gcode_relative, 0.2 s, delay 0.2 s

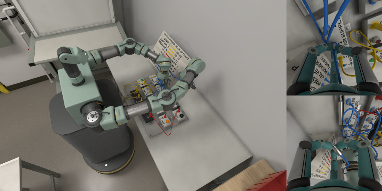R 656 -99 198, 0 30 -95, -81 56 17, 12, tips 0 -13 131, 14 7 131, -11 6 131. L 589 41 58, 0 3 -100, -99 -15 0, 7, tips 0 11 144, 10 -6 144, -9 -6 144. Base. Camera 110 -621 1044, 24 52 -82, 91 -42 0

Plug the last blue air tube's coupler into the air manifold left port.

T1 G91 G1 X0.4 Y0.0 Z-0.2 A0.0 B0.0 C0.0 S0.0
T2 G91 G1 X0.3 Y0.0 Z0.4 A0.0 B0.0 C0.0 S2.7
T2 M100 (thumb) 0.0 24.3 12.1
T2 M100 (index) 25.7 -15.5 18.1
T2 M100 (middle) -27.0 -15.4 18.6
